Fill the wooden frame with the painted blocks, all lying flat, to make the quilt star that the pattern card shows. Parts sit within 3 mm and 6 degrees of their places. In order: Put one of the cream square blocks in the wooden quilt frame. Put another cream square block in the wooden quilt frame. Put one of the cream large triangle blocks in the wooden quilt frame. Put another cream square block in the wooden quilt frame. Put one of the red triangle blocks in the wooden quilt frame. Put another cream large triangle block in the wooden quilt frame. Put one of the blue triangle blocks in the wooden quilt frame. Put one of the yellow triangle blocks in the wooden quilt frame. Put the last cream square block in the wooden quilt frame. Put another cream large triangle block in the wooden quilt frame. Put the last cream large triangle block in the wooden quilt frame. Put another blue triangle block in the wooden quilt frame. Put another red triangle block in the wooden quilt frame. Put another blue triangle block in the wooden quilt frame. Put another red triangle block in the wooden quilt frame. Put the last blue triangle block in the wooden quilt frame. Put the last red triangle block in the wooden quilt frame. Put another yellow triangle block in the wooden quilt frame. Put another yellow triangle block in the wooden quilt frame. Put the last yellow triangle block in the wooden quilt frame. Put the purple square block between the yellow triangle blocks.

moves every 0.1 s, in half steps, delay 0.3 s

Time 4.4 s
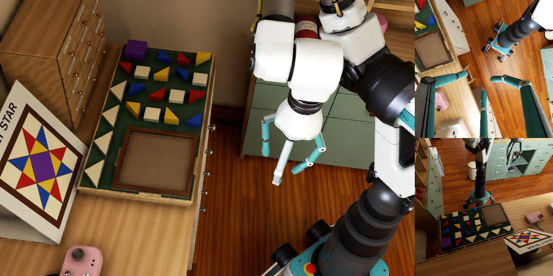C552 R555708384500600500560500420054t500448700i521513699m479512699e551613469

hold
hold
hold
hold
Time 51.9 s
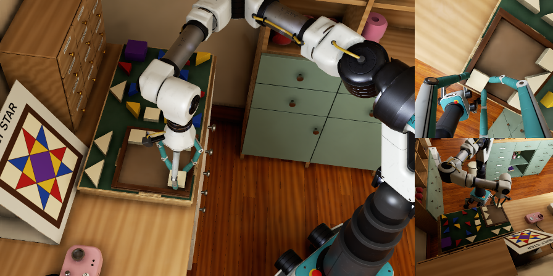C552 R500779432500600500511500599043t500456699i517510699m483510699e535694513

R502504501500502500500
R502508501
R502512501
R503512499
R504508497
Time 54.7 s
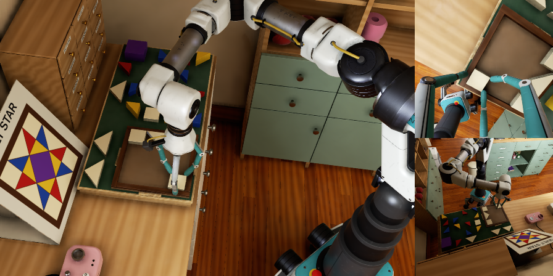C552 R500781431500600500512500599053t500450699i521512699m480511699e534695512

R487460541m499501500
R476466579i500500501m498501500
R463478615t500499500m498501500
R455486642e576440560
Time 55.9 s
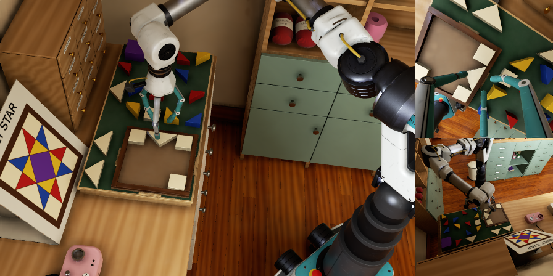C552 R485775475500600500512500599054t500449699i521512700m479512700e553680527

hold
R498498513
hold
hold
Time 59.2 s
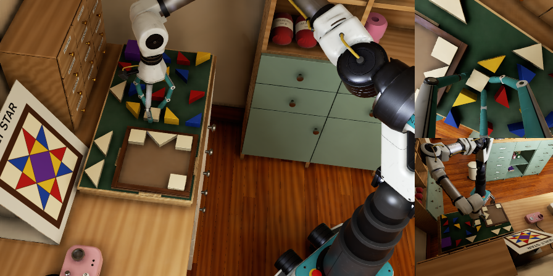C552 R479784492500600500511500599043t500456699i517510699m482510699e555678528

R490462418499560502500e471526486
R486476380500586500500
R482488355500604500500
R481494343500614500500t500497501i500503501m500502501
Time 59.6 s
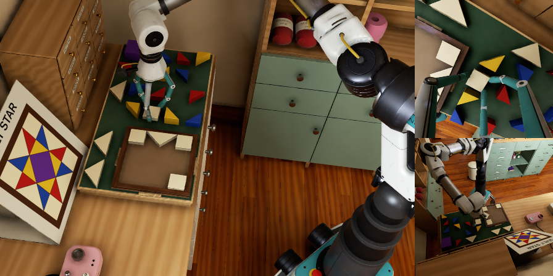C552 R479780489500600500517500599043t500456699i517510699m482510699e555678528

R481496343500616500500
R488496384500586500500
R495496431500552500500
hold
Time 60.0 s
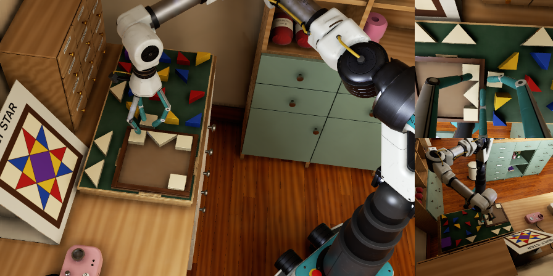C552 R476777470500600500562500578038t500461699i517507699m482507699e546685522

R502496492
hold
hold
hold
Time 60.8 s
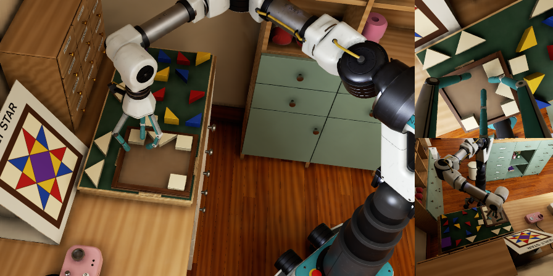C552 R474777455500600500587500549041t500458700i517509700m482509700e538691516

R526482618500594500500t500502499i498499499m502499499
R525490629500604500500t500504498i492496497m508496497
R526494632500606500500t500504500i501501500m499500500
R525496634500608500500t500506499i498499499m503498499e568452534
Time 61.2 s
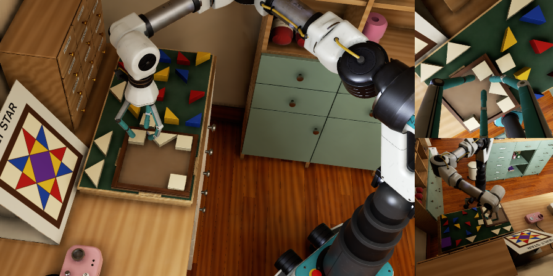C552 R476773466500600500598500522036t500473700i520511700m480511700e546684523

R527496634500608500500t500508499i495497498m506497498e565460531
R527500630500604500500t500501501i503501501m497502501
R524510613500590500500
R520522589502570501500
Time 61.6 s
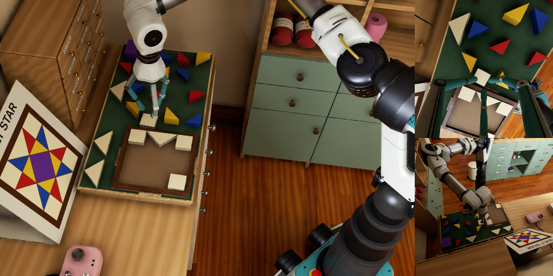C552 R480773486500600500594500465028t500477699i517510699m483509698e558675529

R514522555502544501500t500499500
hold
R504504511500510500500
hold
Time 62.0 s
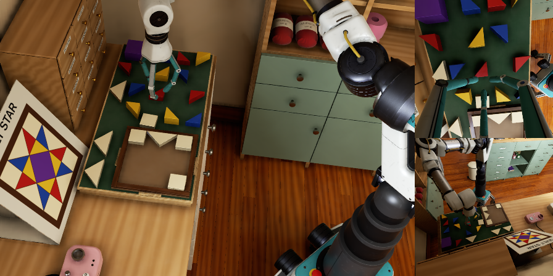C552 R483774502500600499570500429032t500477700i520511700m481511700e563672531

hold
hold
R504512497
R504524497
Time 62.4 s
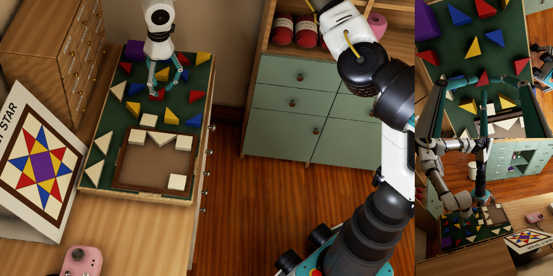C552 R483776506500600500562500422033t500477700i520511700m480512700e564671531

R502532496
R501528498
R503518499
hold
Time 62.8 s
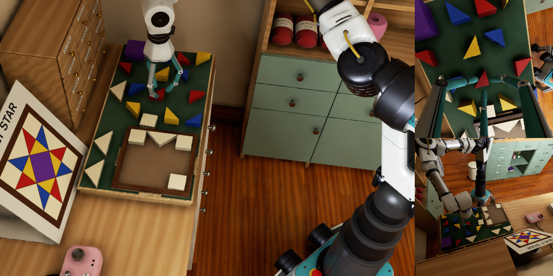C552 R484779506500600500562500422033t500477700i520511700m480512700e563672531

hold
hold
hold
Rt500503500i497499500m503498500
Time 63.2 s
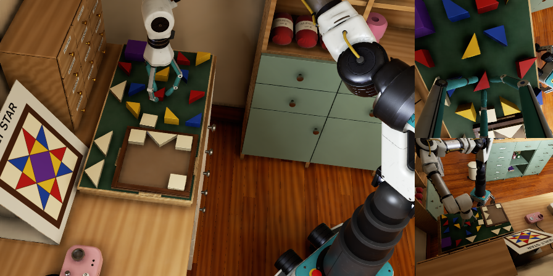C552 R484782506500600500562500422033t500477700i520511700m480512700e562672530

Rt500505500i495497500m505497500
Rt500505500
Rt500503499i496497499m504498499
R503492499t500507498i491495497m509495497
R503476499t500509497i489494496m511494496
R504454497i489494496
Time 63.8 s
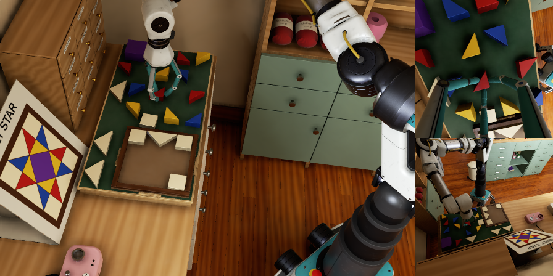C552 R484782506500600500562500422025t500481700i516509700m484509700e562672530

R507434481
R513426459m509493496e510492502
R521442419e498502499
R528464385
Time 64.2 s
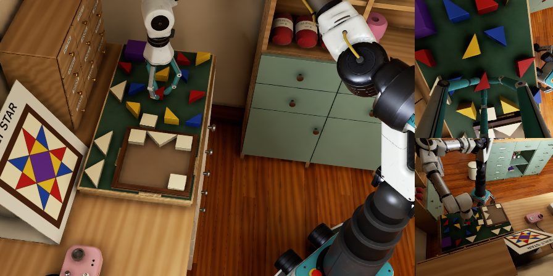C552 R483780506500600500562500422022t500483699i515509699m485509699e563672531

R534484359
R537494347
R539496343
R539500348
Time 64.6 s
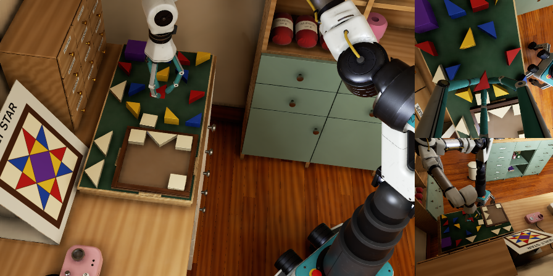C552 R486770496500600500562500422022t500482699i515509699m485509699e564670531

R534518368
R527536396
R520534434
hold
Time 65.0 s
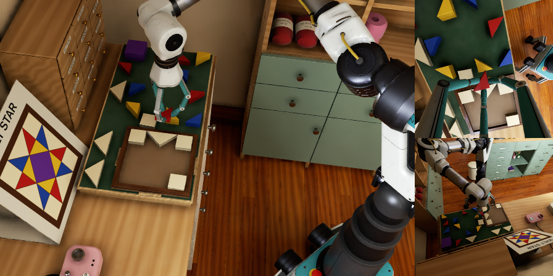C552 R491770472500600500562500422022t500482699i515509699m485509699e557673528

Ri491493497m510494497
hold
hold
hold
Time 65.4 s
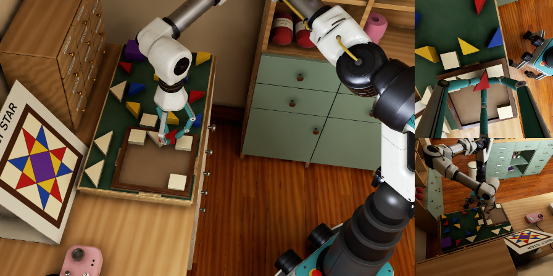C552 R494775459500600500562500422022t500482699i515509699m485509699e550679525

R501504498
R499508497
R499516497
R501518498
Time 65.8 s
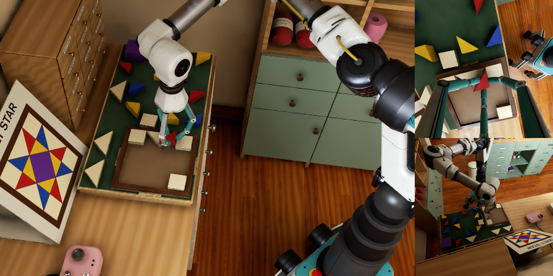C552 R494775458500600500562500422022t500482699i515508699m485509699e550679524

R503516499
R505514503
R506508505
R507504508
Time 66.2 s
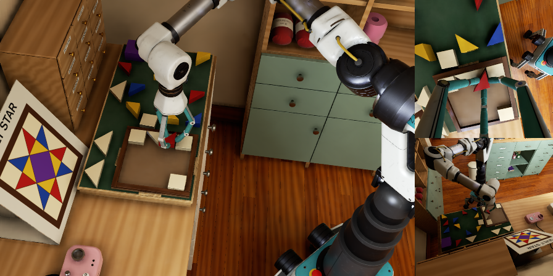C552 R494778458500600500562500422022t500482699i515508699m485509699e549680524

hold
R505498503
hold
Ri490493496m508493497
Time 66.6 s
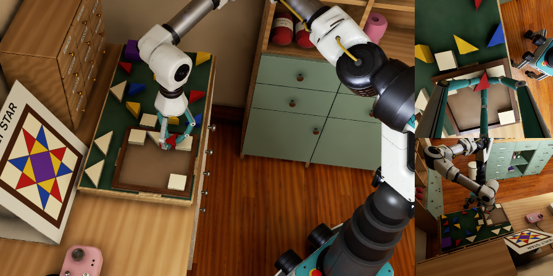C552 R494780459500600500562500422022t500482699i515508699m485509699e549679524

hold
hold
Rt500504499i495497498m505497498
Rt500501500i500500501m500501500
Rt500499500i501501500m499501500
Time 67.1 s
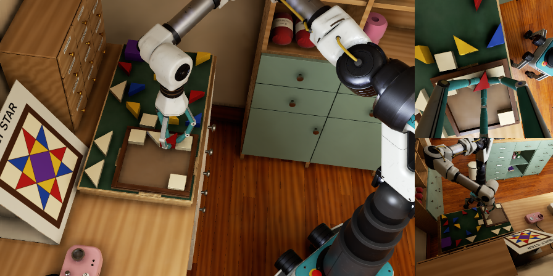C552 R494780459500600500562500422022t500482699i515508699m485508699e550679524

Rt500498500i502501500m499501500
Rt500498500i502501500m499501500
Rt500497500i503501500m498501500
Rt500492500i509505500m492504500
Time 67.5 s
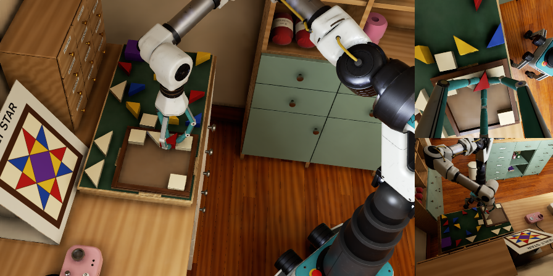C552 R494780459500600500562500422025t500480699i516510699m484510699e550679524

Ri510506500
Ri509505500
Ri502501500
R503490499t500499500
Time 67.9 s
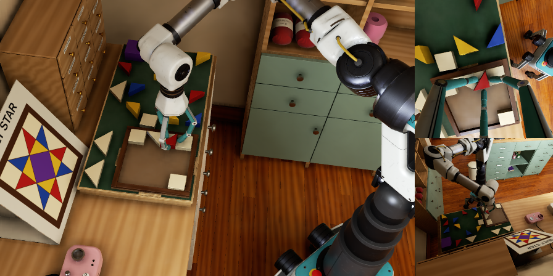C552 R494780459500600500562500422037t500475699i521512699m479512699e550679524

R503478499
R494466499
R476456500500504500500
R441458499500510500500
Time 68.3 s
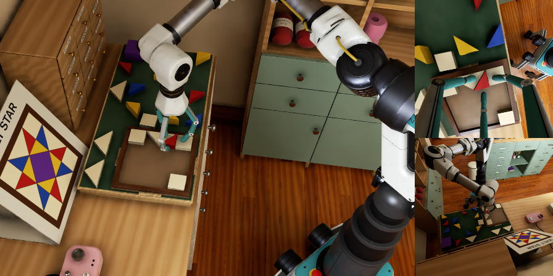C552 R495779459500600500562500422045t500471699i526515699m476514699e550679524

R402472498500516500500
R370484498500520500500
R352494499502522501500
R345496500502524501500
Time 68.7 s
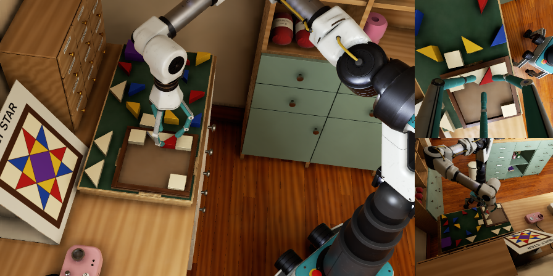C552 R489774459500600500560500420045t500471699i525515699m476514699e549679524

R346498498501524503500
R359506498501524503500
R384520498501520503500e436556419
R420526500502514501500
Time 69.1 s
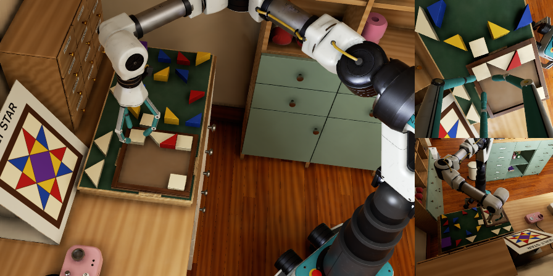C552 R466773459501600500550499414045t500471699i525515699m476514699e538691516

R456518499
hold
R496500500
hold
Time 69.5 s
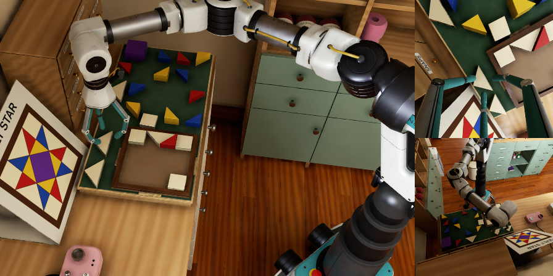C552 R447776459501600499541499409045t500471699i525515699m476514699e526702502

hold
hold
R503514499
R500530500
R501540498
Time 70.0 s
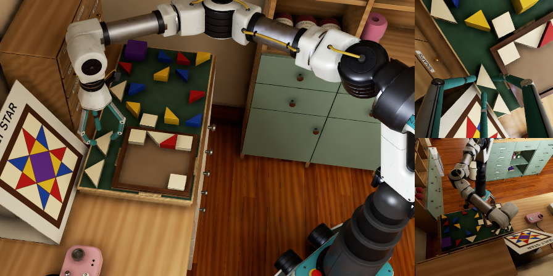C552 R446777459501600500540500409045t500471699i525515699m476514699e526702501

R501536498
R503522499499500502500
hold
hold
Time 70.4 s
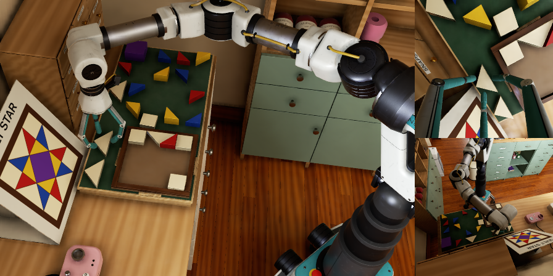C552 R446781459501600500540500408045t500471699i525515699m476514699e525703501

hold
hold
Rt500504500i496498500m504498500
hold
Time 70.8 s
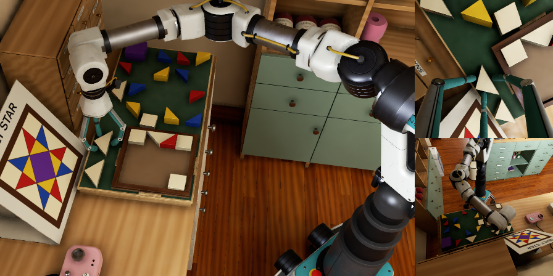C552 R446784459500600500540500408045t500471699i525515699m476514699e526704501

Rt500504500i496498500m504498500
Rt500501500i499499500m501499500
Rt500505499i494496498m506496498
Rt500508498i490494497m510494497
R503484499
R503464499t500507498i490494497m510495497
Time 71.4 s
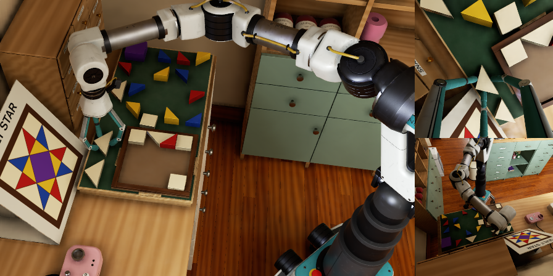C552 R446784459500600500540500408037t500475699i522513699m479512699e526704501

R512446497
R530438492
R560444484
R596458475
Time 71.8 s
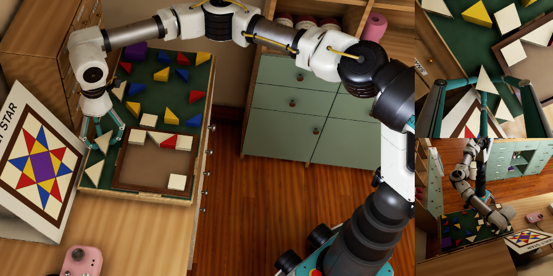C552 R446782459500600500540500408033t500477699i521512699m481511699e526703501

R626472467
R644482462
R649486460
R654492460
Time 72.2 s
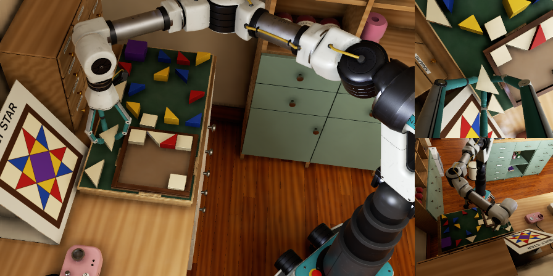C552 R455774457499600500540500408033t500477699i521512699m481511699e531698509

R655496458
R655498458
R642504461
R617518467
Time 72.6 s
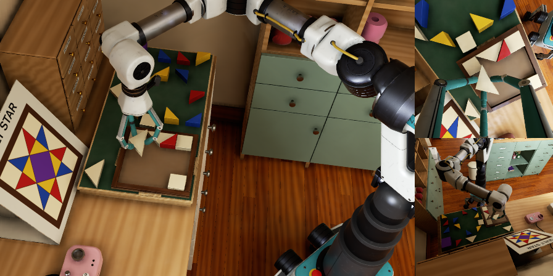C552 R477772451499600500540501409033t500477699i521512699m481511699e539690517

R584524478
R550518488
hold
hold
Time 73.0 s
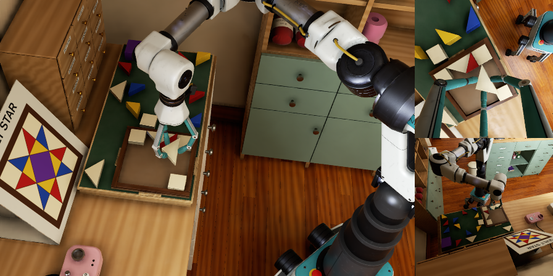C552 R496773445499600500540501409033t500477699i521512699m481511699e543685520

hold
hold
hold
R500510500
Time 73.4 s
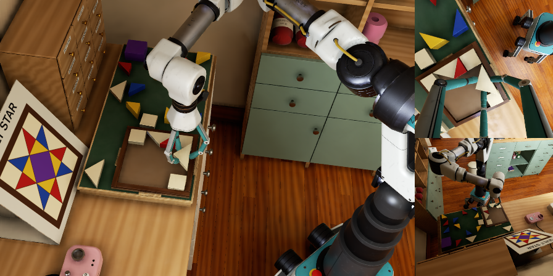C552 R502775444500600500540500408033t500477699i521512699m481511699e544685521

R500522500500502500500
R500528500
R501526498i489495498m510496498
R503520499
R503514499
